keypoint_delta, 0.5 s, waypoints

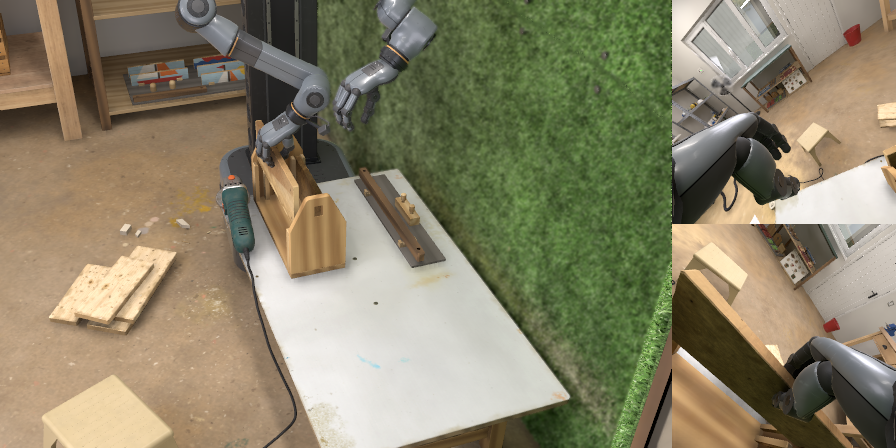R -141 1160 1863, -6 96 26, -94 3 -34, 10, tips 16 31 123, 24 57 124, 6 58 124, -14 58 120. L 51 875 1578, -13 99 -7, 86 15 48, 36, tips 17 -20 124, 26 -73 125, 6 -73 125, -15 -74 121. Base. Camera 1711, 1 59 81, 100 -1 0

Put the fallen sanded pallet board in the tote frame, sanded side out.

R500522500490500496508499503t505534485i498478489m500488493r500497499 L500500500504500503496499498t500500500i500501500m500500500r500500500 B500500500
